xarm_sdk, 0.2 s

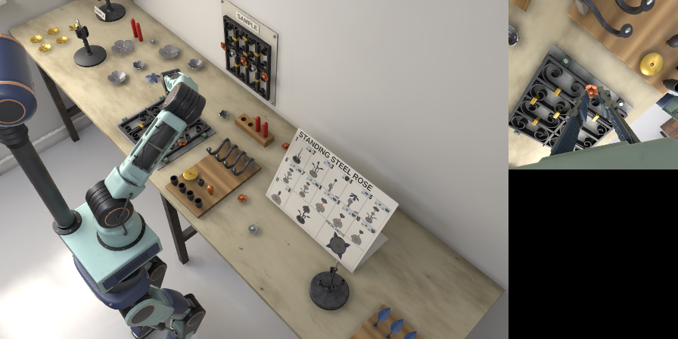R 451 257 83, 0 0 -100, -59 -80 0, 22. Base. Camera -170 -832 1468, 41 45 -80, 73 -68 0
arm.set_servo_cartesian([451.1, 256.8, 82.8, -179.9, 0.2, -36.5])
arm.set_gripper_position(138)
base.move(0.0, 0.0, 0.0)

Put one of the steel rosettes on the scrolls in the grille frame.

arm.set_servo_cartesian([445.8, 208.9, 115.8, -179.9, 1.0, -37.6])
arm.set_gripper_position(298)
base.move(-0.1, -0.2, 0.0)
